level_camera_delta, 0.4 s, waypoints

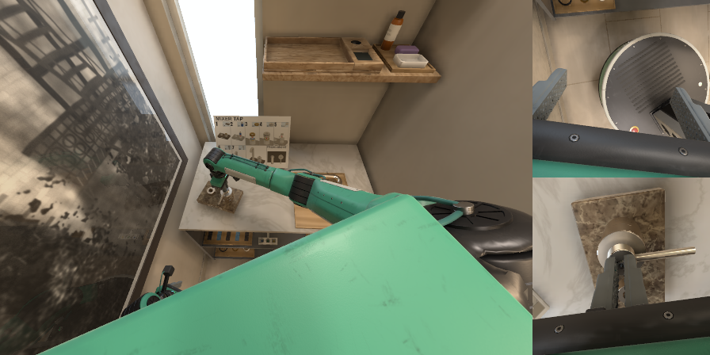R -196 759 480, 0 100 1, -27 1 -96, 7. L -271 793 58, 25 92 30, 93 -15 -33, 110. Base. Head -23 54. Camera 1622, 0 81 58, 100 0 0

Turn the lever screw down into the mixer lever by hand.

R501500498500602500493 L501500500500500500500 B500500500 E501500
